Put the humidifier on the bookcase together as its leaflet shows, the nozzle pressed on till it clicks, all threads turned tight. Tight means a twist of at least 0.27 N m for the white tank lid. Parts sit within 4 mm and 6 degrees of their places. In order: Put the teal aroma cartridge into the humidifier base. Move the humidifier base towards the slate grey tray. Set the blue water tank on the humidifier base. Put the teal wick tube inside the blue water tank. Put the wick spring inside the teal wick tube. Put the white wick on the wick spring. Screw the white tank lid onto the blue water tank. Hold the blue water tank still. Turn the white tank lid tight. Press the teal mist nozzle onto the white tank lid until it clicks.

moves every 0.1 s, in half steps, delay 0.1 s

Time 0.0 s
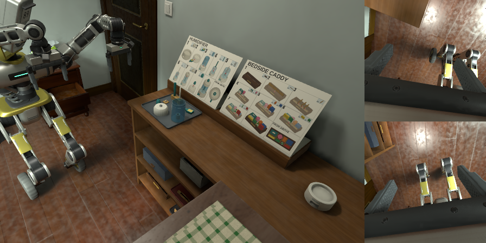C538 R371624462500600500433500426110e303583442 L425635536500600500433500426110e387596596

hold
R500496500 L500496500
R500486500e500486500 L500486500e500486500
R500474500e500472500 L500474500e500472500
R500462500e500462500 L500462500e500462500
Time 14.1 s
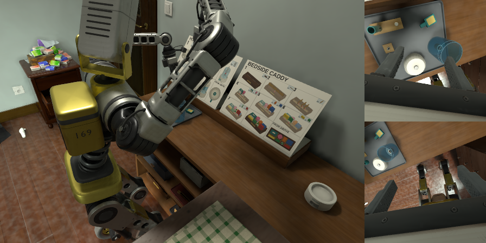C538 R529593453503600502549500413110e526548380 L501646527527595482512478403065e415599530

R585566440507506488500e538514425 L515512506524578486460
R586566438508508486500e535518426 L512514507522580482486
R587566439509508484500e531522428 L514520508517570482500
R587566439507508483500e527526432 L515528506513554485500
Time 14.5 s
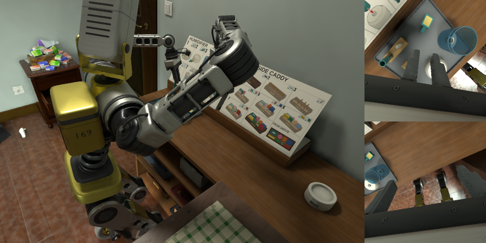C538 R549607439514599507544501410110e533552364 L504649528528594482456496411021e417600530

R587566439507508483500e522528437 L510530503508530491500
R587566439508510482500e518528439 L505528503
R587566439506510481500e522538441 L502516501
R588566437506510481500e526552441 L500506500
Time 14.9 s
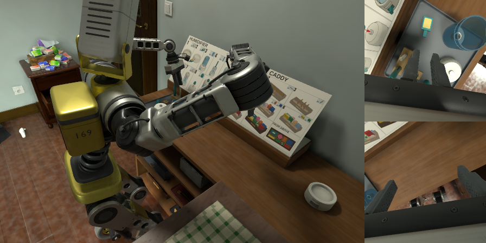C538 R566620427526596511538500407110e537556353 L506655529529594481444500417021e418602531

R590566438507510479500e527566437
R587566439507510479500e522568441
R587566439507510479500e515570444
R588564437507510479500e509564452
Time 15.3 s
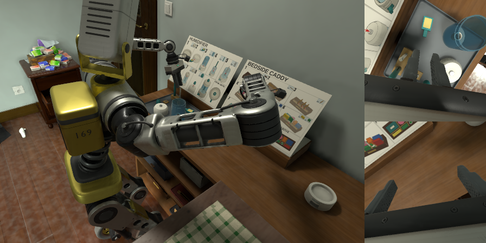C538 R585635414541590514531500405110e542570340 L505655529529594481444501417021e418602531

R589564436505510480500e506566457
R589564436505510480500
R588564437505508480500
R587564439504508481500e502554480
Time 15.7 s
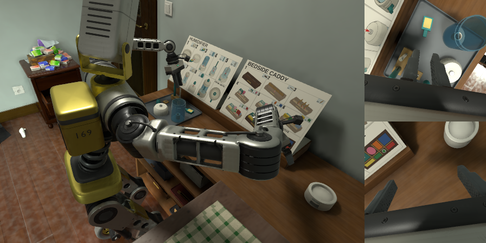C538 R607652398556581514523500403110e544586329 L505655529529594481444501417021e418602531

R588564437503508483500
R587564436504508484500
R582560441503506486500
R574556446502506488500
